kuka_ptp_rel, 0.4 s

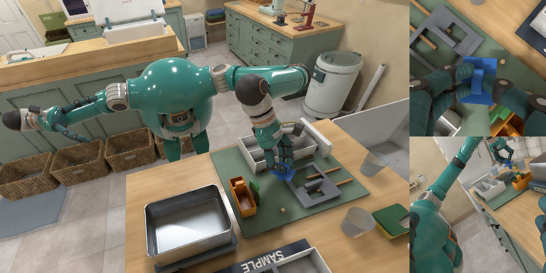R joints 1 72 61 122 -19 68 -115, 320 -272 237, 17 98 -7, 89 -19 -41, 126, tips 0 -75 146, 12 74 147, -12 74 147. L joints 123 69 -63 95 -103 112 0, 589 281 153, 32 34 -88, 69 -72 -3, 6, tips 0 12 143, 12 -11 145, -12 -11 145. Torso joints 367. Base. Camera 880 54 598, -72 6 -69, 17 98 -10

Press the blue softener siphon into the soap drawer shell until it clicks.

R: PTP_REL {A1 -0.10, A2 -0.20, A3 -0.35, A4 0.10, A5 -0.15, A6 0.02, A7 -0.22}
L: PTP_REL {A1 7.19, A2 1.92, A3 -10.50, A4 3.44, A5 8.10, A6 2.24, A7 19.39}
L: GRIP(0.0)
SET_torso({t1 1.9})
